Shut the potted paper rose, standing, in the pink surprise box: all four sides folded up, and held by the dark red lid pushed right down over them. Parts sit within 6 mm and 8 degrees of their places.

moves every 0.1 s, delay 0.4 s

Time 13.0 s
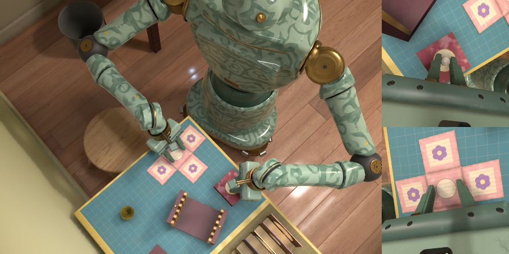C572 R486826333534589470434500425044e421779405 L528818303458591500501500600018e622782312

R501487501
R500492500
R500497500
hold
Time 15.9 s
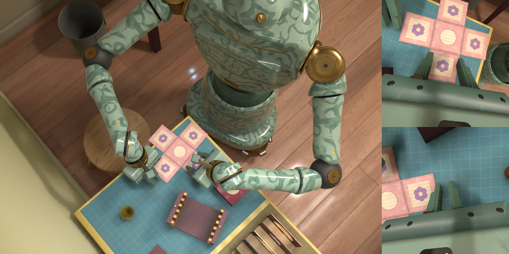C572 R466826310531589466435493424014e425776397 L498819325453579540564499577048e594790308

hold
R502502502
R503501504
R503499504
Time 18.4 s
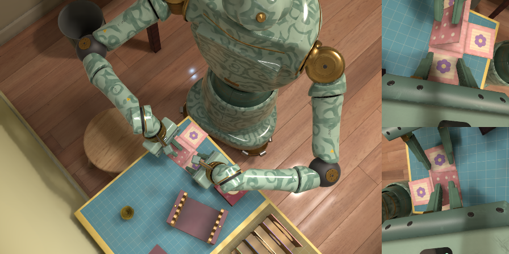C572 R485817332542588479436513424014e421774402 L498823325453578540565500576048e595793310

R489476486501500499500
R484469480503500498500
R481468477503500498500
R483469479
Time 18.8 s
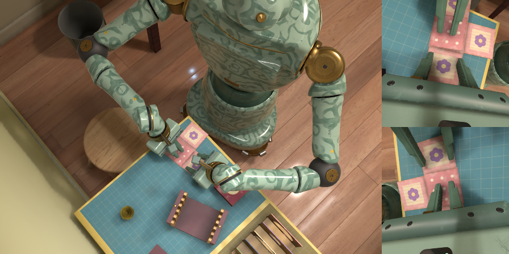C572 R486824333538589475435506424014e421777404 L498823325452578540565500576048e595793310

R499478499499500500500
R518490522498500501500
R528502535498500502500
R531511538
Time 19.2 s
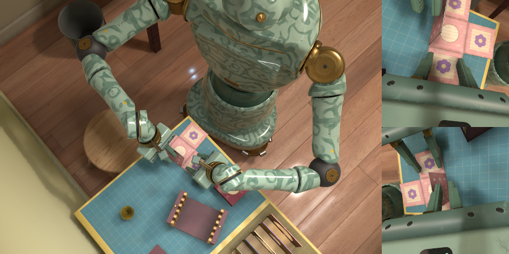C572 R479812325540589477435510424014e422770400 L498823325452578540565500576048e595793310

R532516538
R532519538
R531519538
R530520538
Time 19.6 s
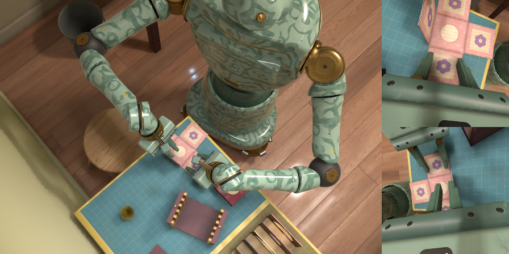C572 R484807331539589475435507424014e420768402 L498823325452578540565500576048e595793310

R528519535
R525519530
R515518518
R507518508
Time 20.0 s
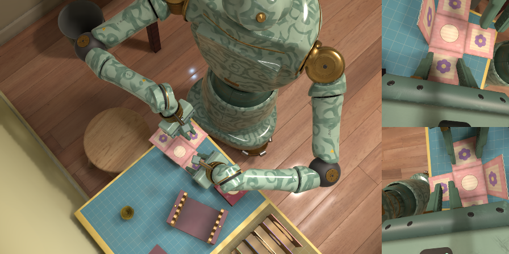C572 R498814347538589475435507424014e420773404 L498823325452578540565500576048e595793310

R502515501
R500511499
R499505499
R499502500
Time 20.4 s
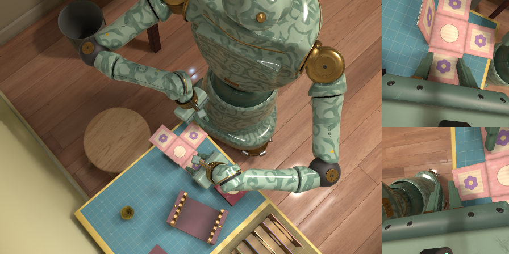C572 R508822359539589475435507424014e422780404 L498823325452578540565500576048e595793310

hold
hold
R497500496
R496500493500501500500
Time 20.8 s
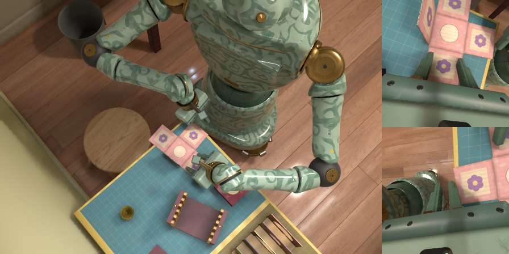C572 R508826359539589475436507424014e423782405 L498823325452578540565500576048e595793310

R496499493
R496498493499501501500
R496493493
R495487493
R493480491497501502500
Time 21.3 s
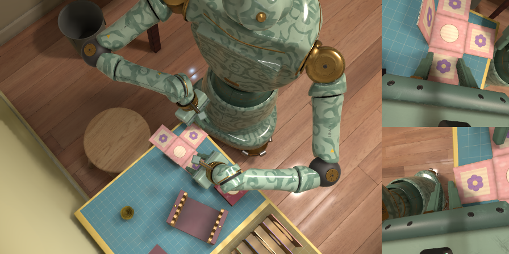C572 R508827359539589476436508424013e423782405 L498823325452578540565501576048e595793310

R493477492497500502500
R493478491495500504500
R490478488493500506500
R488481485492500507500
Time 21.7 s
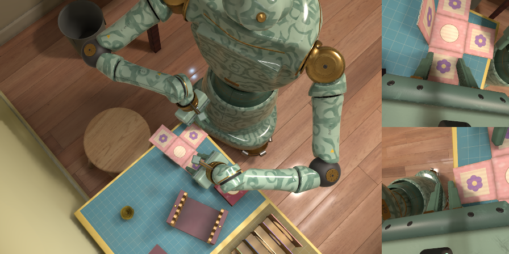C572 R508825358539589476435508424014e422781404 L498823325452578540564500576048e595793310

R486485482492500507500
R483490479492500506500
R481496477494500505500
R481502477496500503500
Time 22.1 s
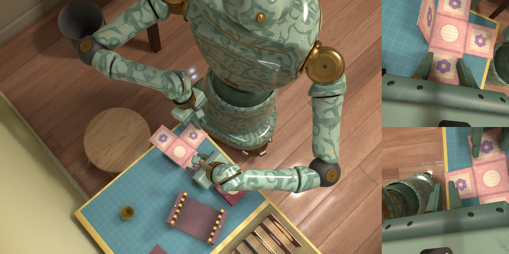C572 R504815354534589470435499424014e421774402 L498823325452578540564500576048e595793310

R482506478498500502500
R483511480500500500500
R485515482502500498500
R490520487503500497500
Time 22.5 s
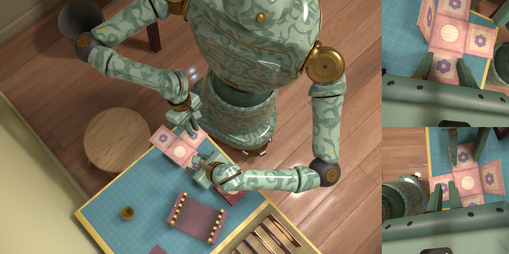C572 R497811346526588461435486425014e420769402 L498823325452578540564500576048e595793310

R494522492504500497500
R498523497505500496500
R501518501504500496500
R504504504
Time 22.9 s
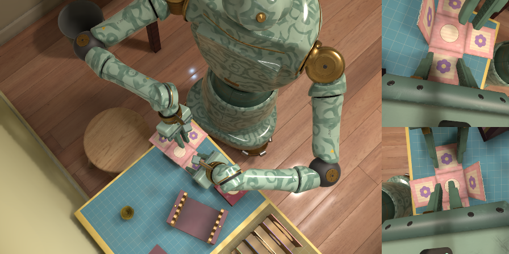C572 R490815337526588461436485425014e420771404 L498823325452578540564500576048e595793310

R506489508 L500504500
R511476514499500501500 L500497500
R515471521499500502500 L500488500
R516471528500500502500 L498473501500500500500
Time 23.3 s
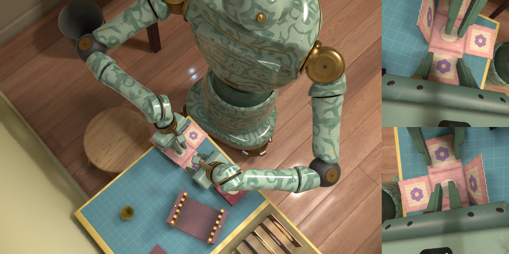C572 R489824336531589466435494424014e420776405 L498823325452578540564500576048e595793310

R510475534503500502500 L497462502
R489482530509501504500 L491461507501500502500
R467490522514501505500 L486466511503501503500
R453501511513501508500 L486476511503501503500
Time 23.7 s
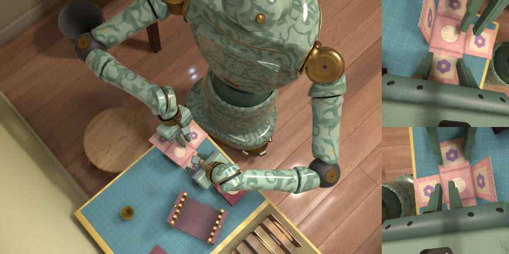C572 R493816341530589466435493424014e420772404 L498822325453579540564500577048e595792309

R449511503509501512500 L489485509502500503500
R453518500503501515500 L494492506
R460521500498502516500 L499497502501500501500
R468521500494503515500
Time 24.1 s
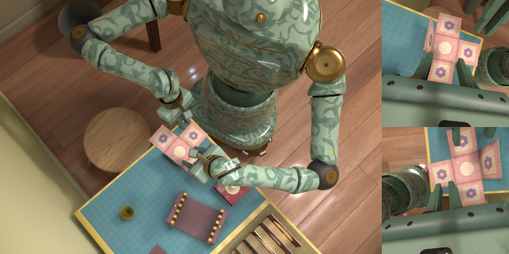C572 R489808353525594475435497424014e417764408 L494806328451577542565500576048e590786307

R475518500493503514500
R482513500495502511500
R489507500497501507500
R494503500
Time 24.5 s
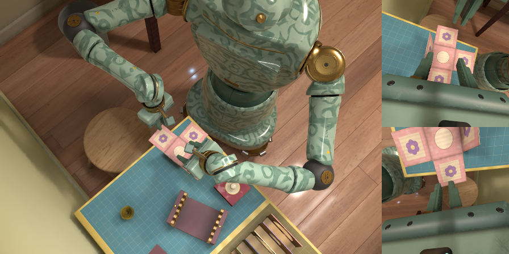C572 R470815354507598480434489425014e414760414 L491802330449574543565500576048e588786307

R498501501499500501500
hold
hold
hold
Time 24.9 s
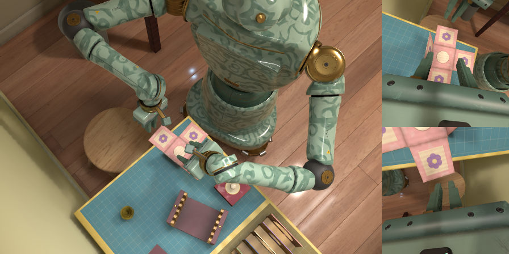C572 R462820354491596473435474429014e413761416 L492802330449574543565500576048e588786307

hold
R500500500
R500501500
hold
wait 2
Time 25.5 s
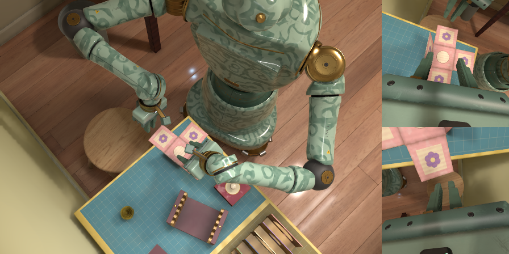C572 R461821354490596473435473429014e413761417 L492802330449574543565500576048e588786307

R509499502500500498500 L504507497499500499500
R519499504500499494500 L509515494498500498500
R532499506501499490500 L512521492498499497500
R542500508501498487500 L513523491498499497500
R549499509501498484500 L510526492498500497500
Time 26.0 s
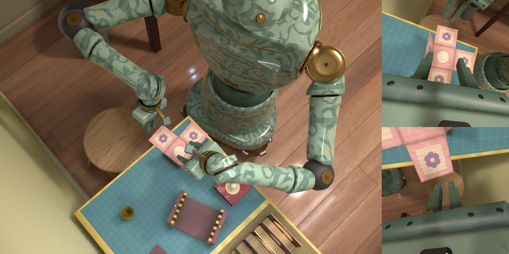C572 R461821354490596473435473429014e413761416 L492802330449574543565500576048e588786307

R552499510501498482500 L507527496498500498500
R555499511501497482500 L504526499
R554499510500497482500 L502521499e503513506
R546502508500498484500 L501517500
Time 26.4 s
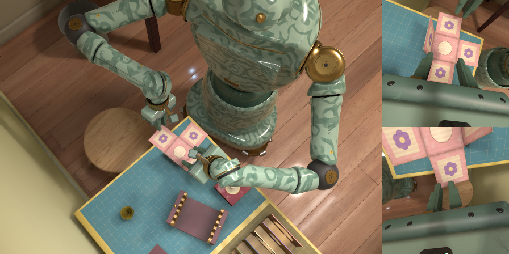C572 R474821356503596473433482428014e414764414 L496810326451577541564500577048e592787307

R535507506500498488500 L500514501
R520511503500499493500 L500508501
R507513501
R500512499
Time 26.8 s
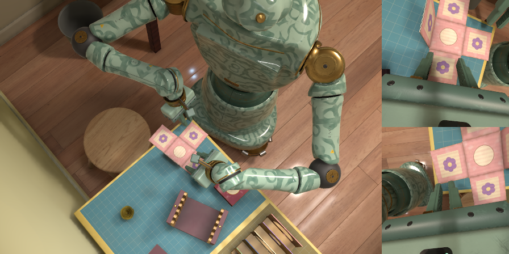C572 R496821359527593474434499425014e418774409 L498821325453579540564500577048e595791309

R499509499
R499506499
R499507499501500500500
hold
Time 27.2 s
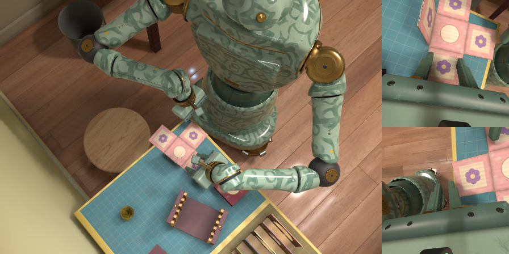C572 R506825361538589475435507424014e421781408 L498823325452578540564500577048e595793310

hold
R498503499
R498501498
R497500496
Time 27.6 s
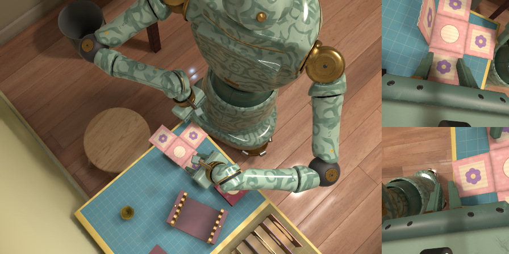C572 R506826361539588474435506424014e421782408 L498823325452578539564501577048e595793310

R496501495
R496500496
R497498497
R498493497
R498488497
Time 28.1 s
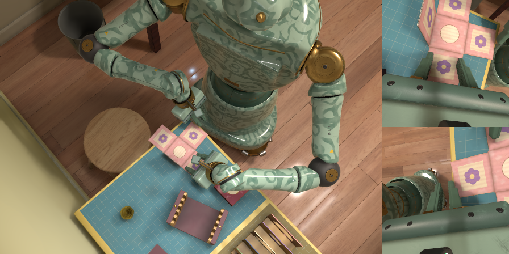C572 R505826360539589475435507424014e421782408 L498823325452578540564501577048e595793310

R497483496499500501500
R495480494498500502500
R492478490495500504500
R489478487493500506500
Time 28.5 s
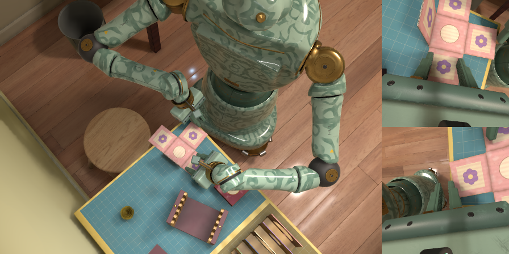C572 R505824360539589476435508424014e420781408 L497823325452578539564501577048e595793310

R486481483492500507500
R484485480491500507500
R482490477491500506500
R481495477493500505500
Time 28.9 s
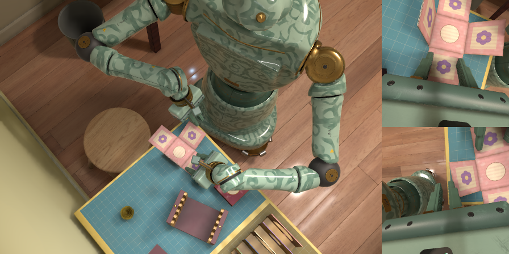C572 R502816357536589472435502424014e420776406 L497823325452578539563501577048e595793310

R481501477496500504500
R482505478
R484510480500500500500
R486515483501500498500
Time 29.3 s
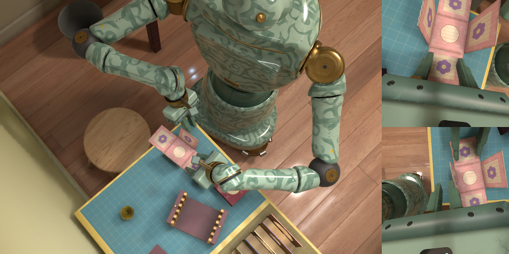C572 R495810349527588462436487424014e418770406 L497823325452578539563501577048e595793310

R490519488503501497500
R494523492504501497500
R498522497505500496500
R501519501505500496500
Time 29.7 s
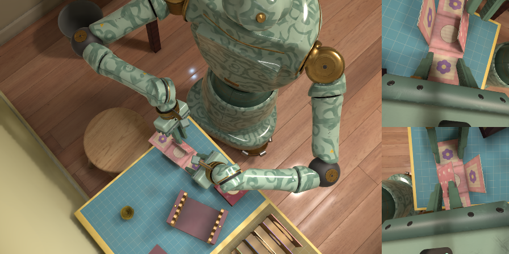C572 R488813340526588460436485425014e418770407 L497823325452578539564501577048e595793310

R503505504
R506489508500500500500 L501505501
R511476514499500501500 L500498501
R516471520499500502500 L500489501
